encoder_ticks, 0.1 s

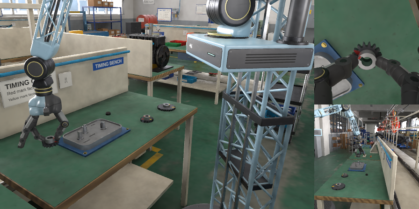R joints 2 62 -3 96 7 22 -20, 736 -51 944, 1 0 -100, 98 19 1, 29, tips 0 -27 175, 30 99 175, 0 26 177, -30 99 175. Torso joints 795. Camera 496 895 1416, -18 -92 -35, -98 19 2
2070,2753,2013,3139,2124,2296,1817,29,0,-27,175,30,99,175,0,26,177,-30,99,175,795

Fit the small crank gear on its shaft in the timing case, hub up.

2124,2736,2052,3165,2040,2288,1679,14,0,-7,168,30,99,175,0,-5,165,-30,99,175,795
